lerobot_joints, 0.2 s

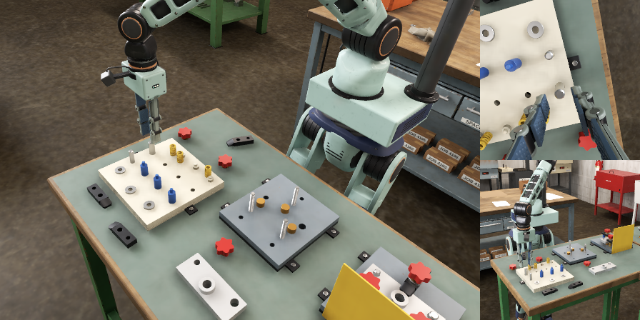R joints 4 49 -39 89 36 55 -54, 509 -278 955, 0 0 -100, -1 -100 0, 36. Torso joints 423. Base. Camera 907 434 1543, -55 -53 -65, -73 68 7
{"j1.pos": 4.3, "j2.pos": 49.3, "j3.pos": -39.1, "j4.pos": 88.7, "j5.pos": 35.6, "j6.pos": 55.1, "j7.pos": -54.1, "grip.pos": 26, "t1.pos": 423.4, "forward.pos": 0.0, "left.pos": 0.0, "turn_left.pos": 0.0}

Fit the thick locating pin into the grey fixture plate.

{"j1.pos": 4.7, "j2.pos": 50.4, "j3.pos": -38.2, "j4.pos": 89.1, "j5.pos": 36.3, "j6.pos": 53.5, "j7.pos": -54.1, "grip.pos": 26, "t1.pos": 423.4, "forward.pos": -0.1, "left.pos": 0.0, "turn_left.pos": 0.0}
